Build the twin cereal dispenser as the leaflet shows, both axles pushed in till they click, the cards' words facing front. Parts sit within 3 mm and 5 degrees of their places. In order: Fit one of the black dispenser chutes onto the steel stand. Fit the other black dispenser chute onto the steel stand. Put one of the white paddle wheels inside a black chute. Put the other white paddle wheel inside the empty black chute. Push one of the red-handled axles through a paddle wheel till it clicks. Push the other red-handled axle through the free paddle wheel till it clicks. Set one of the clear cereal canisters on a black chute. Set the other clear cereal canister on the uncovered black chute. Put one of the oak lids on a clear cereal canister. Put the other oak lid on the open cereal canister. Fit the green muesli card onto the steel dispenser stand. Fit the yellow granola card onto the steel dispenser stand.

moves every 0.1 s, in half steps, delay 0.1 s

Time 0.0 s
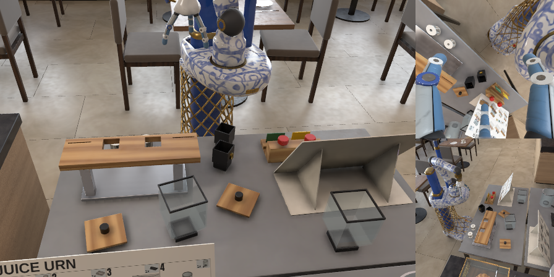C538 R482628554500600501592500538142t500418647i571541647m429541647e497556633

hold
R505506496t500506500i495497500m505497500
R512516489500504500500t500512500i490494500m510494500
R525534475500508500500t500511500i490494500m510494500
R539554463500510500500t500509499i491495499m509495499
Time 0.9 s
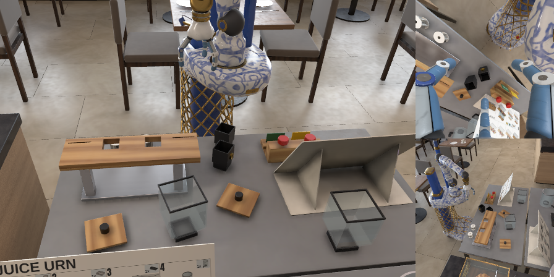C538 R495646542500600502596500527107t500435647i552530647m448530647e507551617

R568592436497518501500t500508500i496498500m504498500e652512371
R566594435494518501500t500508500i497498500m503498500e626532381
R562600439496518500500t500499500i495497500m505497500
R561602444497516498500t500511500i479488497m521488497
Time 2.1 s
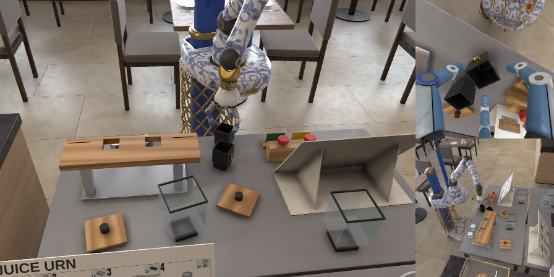C538 R518693521500600500600500506087t500448647i544526647m456526647e548568565

hold
R499506497
R500514496
R502526497502500501500
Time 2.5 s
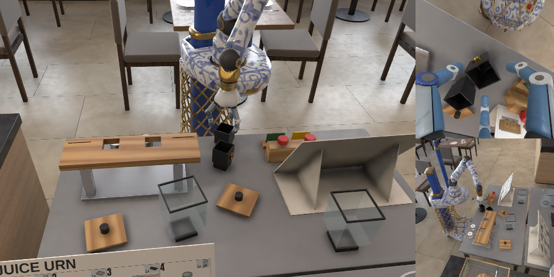C538 R518694521500600500600500506088t500448647i545526647m455526647e548568564

R501534498
R499532497
R500522500
hold
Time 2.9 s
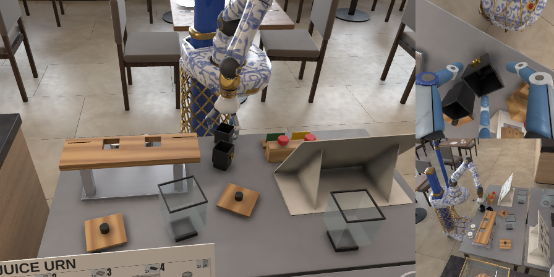C538 R518700520499600501600501506088t500448647i545526647m455526647e548572560

R501502503
hold
R500500500
Rt500502500i498499500m502498500
Rt500508500i493496500m507496500
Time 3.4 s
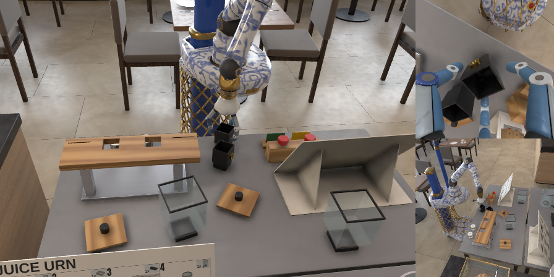C538 R518701521499600501600500506088t500448647i545526647m455526647e547573559

Rt500512500i490494500m510494500
Rt500512500i490494500m511494500
Rt500512500i490494500m510494500
Rt500506500i490494500m503498500
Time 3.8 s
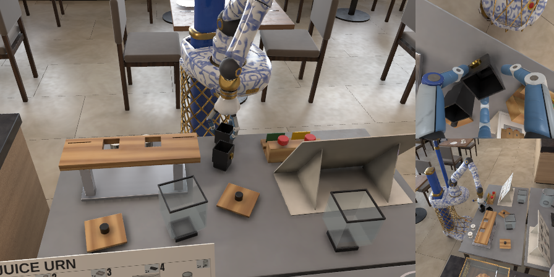C538 R518701521499600501600500506066t500459647i535520647m464521647e547573559

Rt500502499i496498500m501498500
Rt500508497i494497498m509492497
Rt500515496i488493495m518488494
Rt500519494i482490492m523485491
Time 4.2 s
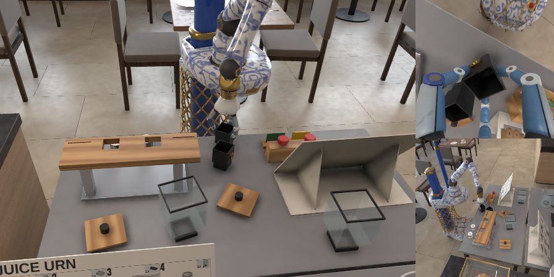C538 R518701521499600501600500506059t500462647i529517646m466521647e547573559

Ri483490493
Ri484491494
Rt500517495m521484492
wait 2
R500488500
R500472500
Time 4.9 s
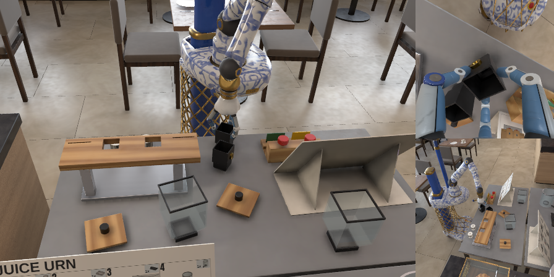C538 R518701521499600501600500506058t500462646i528517646m466522646e547573559

R498448499e507476535
R493428496500502500500e506470544
R479410485500510500500i484492494m521483492e498468544
R459402472500520500500e490474531
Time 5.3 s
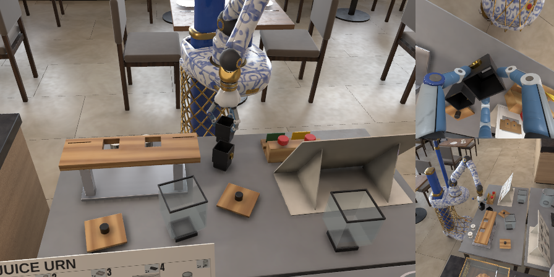C538 R518691520500600501600500505058t500462646i528517646m466521646e548568565

R440406460500528500500e485488512
R430412454500532500500e483500494
R424420448500534500500e482510477
R419428445500538500500m520483492
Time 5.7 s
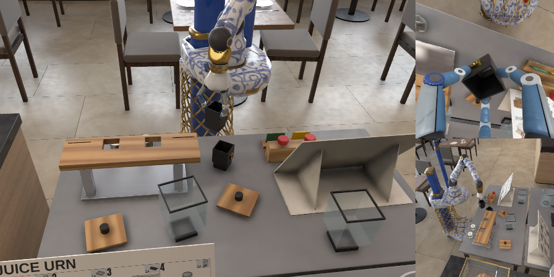C538 R507671513500600500599500487058t500462646i528517646m466521646e545564569

R412442440500540500500
R406454436500542500500
R402470434500546500500e454552426
R400486433498548499500e443562424
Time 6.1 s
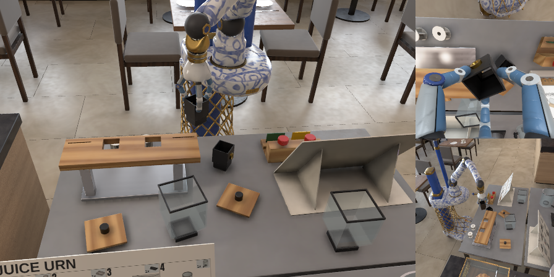C538 R489658501500600501591500459058t500462646i528517645m466521646e539570559

R399496432497546501500e430568428
R400500433497544501500e419570437
R412502440497540501500e418568451
R426508452497534501500
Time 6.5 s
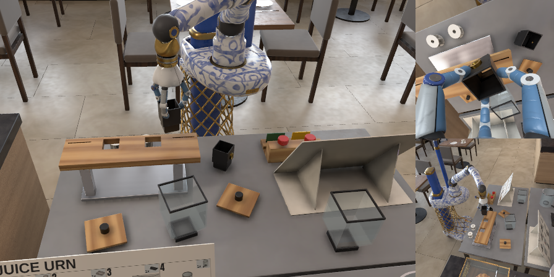C538 R468656486500600501573501431058t500462646i528517645m466521646e524584544

R456516472497520501500
R483522489
R499516497m520482492
hold
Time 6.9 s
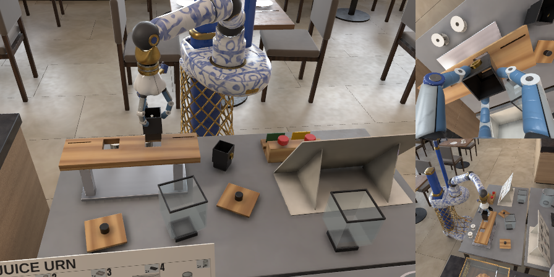C538 R458659480500600501561501421058t500462646i528517645m466521646e514593539

hold
R500498500498502499500
hold
R500500500500500500500
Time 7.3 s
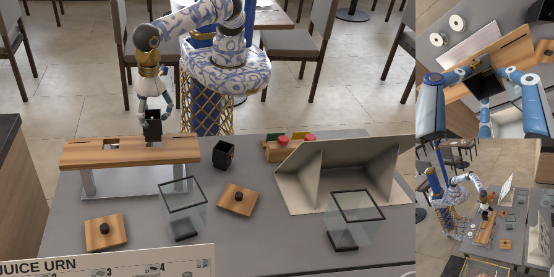C538 R458660480500600500560500420058t500462646i528517645m465520646e514593539

hold
Ri486492495
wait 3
R499502502501500503500
R497504501
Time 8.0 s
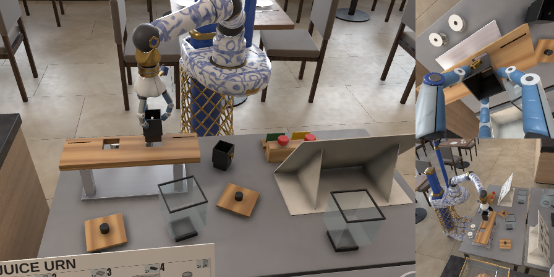C538 R458660480500600500560500420058t500462646i528517645m465520646e514593539

R498504499501500503500
R500506500501502503500
R500510500
R500510500
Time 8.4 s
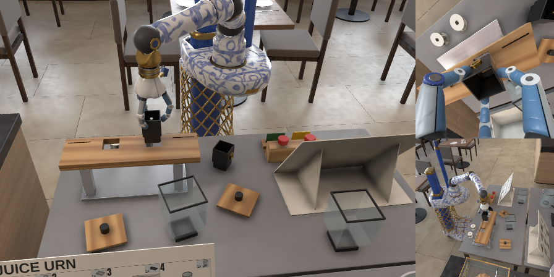C538 R458661480498600500560502420058t500462646i528517645m465520646e515594538

R500510500t499518495i487492496
R502510501
R500512500
R499512502
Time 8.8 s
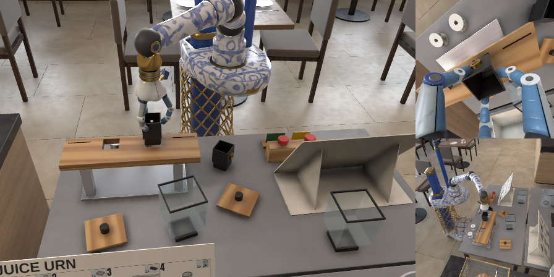C538 R458663480498600500560502420058t500462646i528517646m465520646e515594538

R499510502
R500510500
R500510500
R500510500
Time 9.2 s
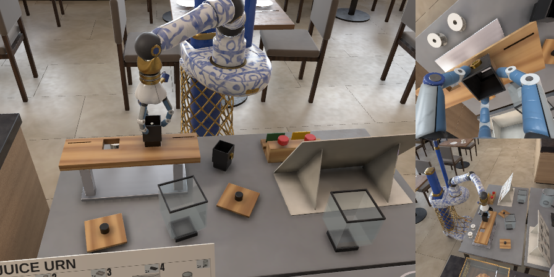C538 R457666480498600500560502420058t500462646i528517646m465520646e515595538

R500510500
R500510500
R500510500
R500510500t499518495i488492496
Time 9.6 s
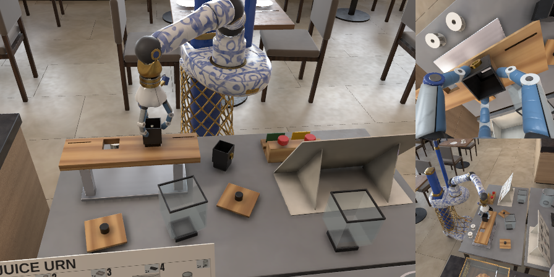C538 R457668480498600501560502420058t500462646i528517646m466520646e515596537

R500512500
R499512502
R497510501t499517495i495497498m516479493
R497510501
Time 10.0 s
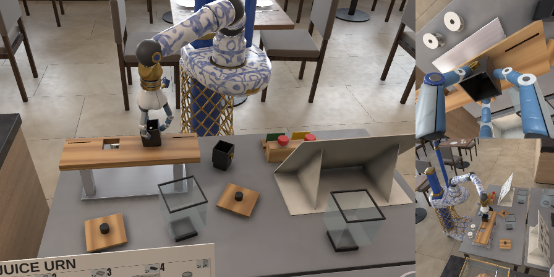C538 R458671480498600500560502420052t500462646i523513644m468523646e516596537

R498510499
R498508499
R498506499500500500500t499517495i493497497m516478492
hold
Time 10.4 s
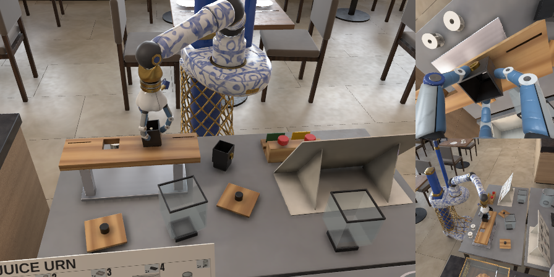C538 R458672480497600501560502420054t500462646i525514645m469522646e516597537

hold
R499502502
hold
Rt499518495i493497498m515478492
R500500500
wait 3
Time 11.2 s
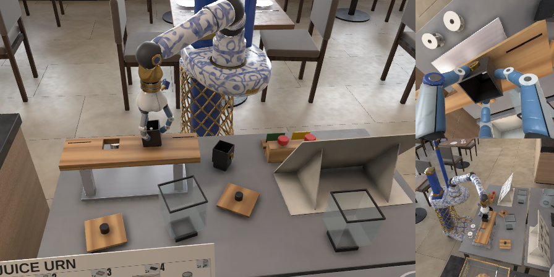C538 R458672480497600501560502420055t500461647i524515645m468522646e516597537

Rt500511498i496498499m511490497
Rt500502500i499500500m502498500
Rt500499500i501500500m499500500
Rt500499500i501501500m498500500
Rt500498500i502501500m498500500
Rt500498500i502501500m498500500
Rt500492500i510506501m493502500
Rt500489500i515508502m489503500
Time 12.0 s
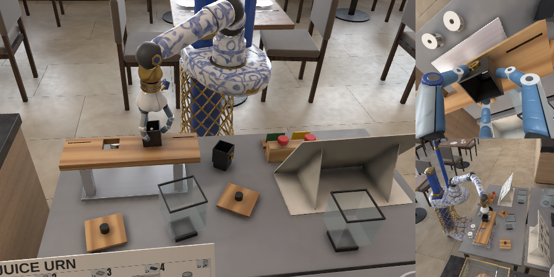C538 R458672480497600501560502420061t500458647i527516645m465524646e516597537

Rt500493500m492502500
Rt500498500i509504501m497500500
Ri504502500
hold
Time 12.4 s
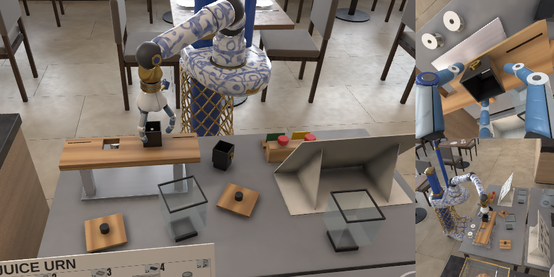C538 R458672480497600501560502420083t500450647i542524647m457525646e516597537

hold
hold
R500488500t500498500i503501500m498501500
R498476499
R498456499t500498500i502501500
